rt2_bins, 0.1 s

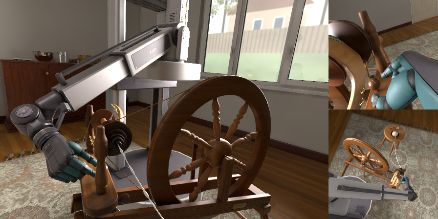R 299 -530 611, 37 71 -59, 89 -46 0, 21, tips 15 20 121, 15 75 123, 7 37 87, -9 31 78, -18 32 70. Camera 717 -724 887, -66 71 -23, 72 69 7

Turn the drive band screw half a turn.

0 128 131 128 128 128 128 200 128 128 128 128 128 128 128 128 128 128 128 128 128 128 128
